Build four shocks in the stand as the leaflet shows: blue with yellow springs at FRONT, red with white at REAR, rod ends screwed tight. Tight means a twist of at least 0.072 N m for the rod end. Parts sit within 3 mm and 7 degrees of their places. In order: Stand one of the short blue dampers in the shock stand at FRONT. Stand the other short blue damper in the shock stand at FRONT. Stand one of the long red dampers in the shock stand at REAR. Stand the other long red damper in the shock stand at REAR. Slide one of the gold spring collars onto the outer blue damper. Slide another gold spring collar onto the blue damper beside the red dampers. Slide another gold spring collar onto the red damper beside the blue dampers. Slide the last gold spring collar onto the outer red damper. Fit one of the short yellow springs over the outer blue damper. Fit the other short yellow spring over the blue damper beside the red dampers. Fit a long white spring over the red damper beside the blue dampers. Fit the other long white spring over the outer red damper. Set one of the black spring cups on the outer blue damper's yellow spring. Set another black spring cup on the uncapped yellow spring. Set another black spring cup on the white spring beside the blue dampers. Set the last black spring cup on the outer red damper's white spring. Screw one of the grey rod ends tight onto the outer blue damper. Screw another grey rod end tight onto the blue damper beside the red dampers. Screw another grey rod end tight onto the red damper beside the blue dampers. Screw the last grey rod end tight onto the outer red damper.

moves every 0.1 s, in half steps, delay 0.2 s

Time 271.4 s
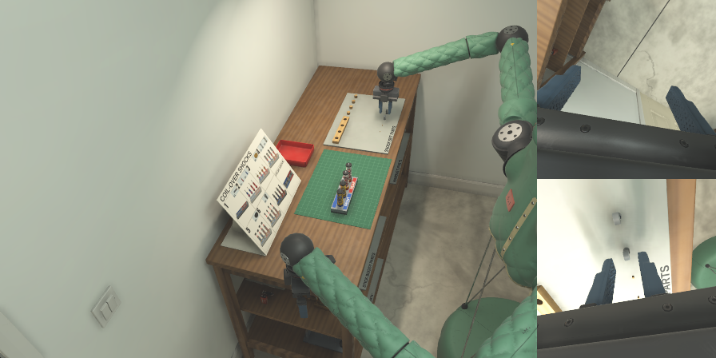C542 R599840718500600500593500462030e717748690 L488796443500600500497500400110e573769353

R501498498
R501512498
R501526496
R501526496
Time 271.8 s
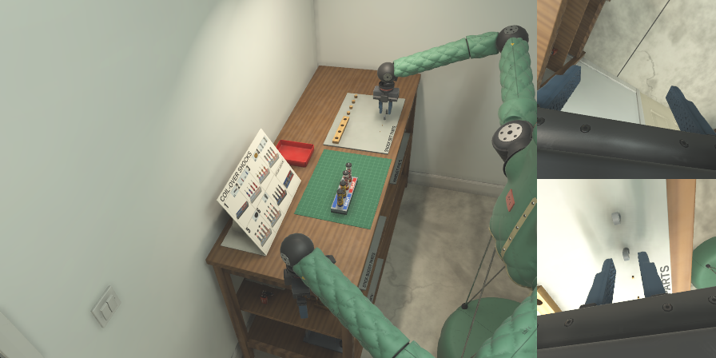C542 R599840718500600500593500462030e717748690 L489796443500600500497500400110e573769353

R503520497
R501510498
R501500498
hold
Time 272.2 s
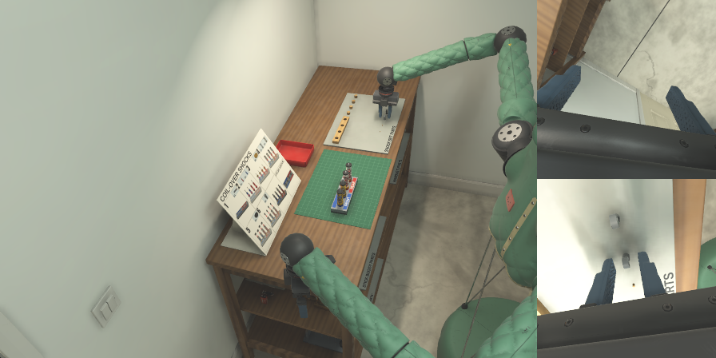C542 R599846717500600500593500462030e716748690 L488796443500600500497500400110e573769353

R504494498500500500470
hold
R501496498
hold
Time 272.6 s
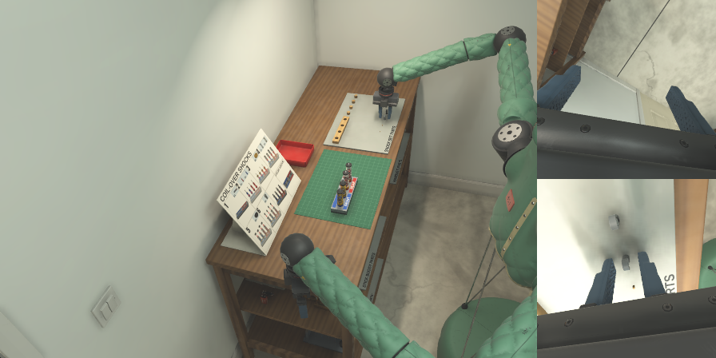C542 R599847717500600500593500462026e716748691 L488796443500600500497500400110e573769353

hold
hold
R501480496
R499462492e499508502
